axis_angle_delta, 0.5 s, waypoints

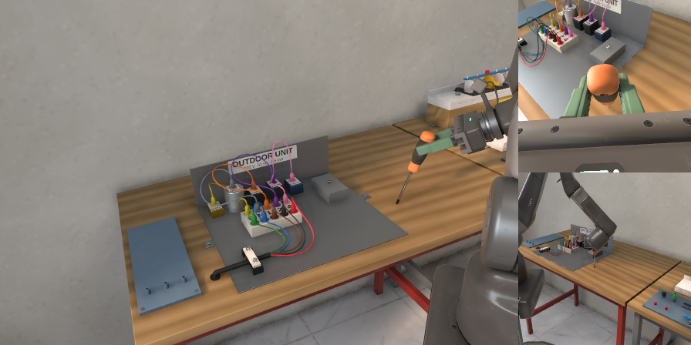R 229 -386 943, 90 4 -44, 5 -100 0, 32. Base. Camera 168 496 1333, 43 -78 -46, -89 -44 -10

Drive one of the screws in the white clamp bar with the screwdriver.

position: -0.1 0.0 -0.2; rotation: -0.04 1.00 -0.01 29.0; gripper: 2.9
base: 0.0 0.0 0.0
